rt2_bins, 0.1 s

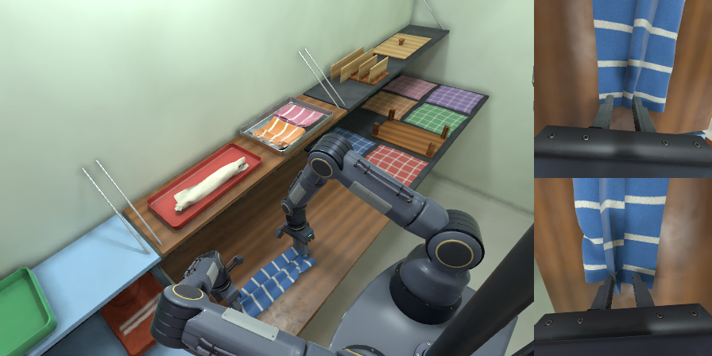R 468 -139 27, -19 8 -98, 98 -4 -19, 29. L 506 170 27, -20 -6 -98, -98 6 19, 29. Base. Camera 53 343 1013, 55 -48 -69, -72 -69 -10

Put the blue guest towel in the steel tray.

0 132 127 129 128 122 127 180 131 128 129 128 122 128 181 128 128 128
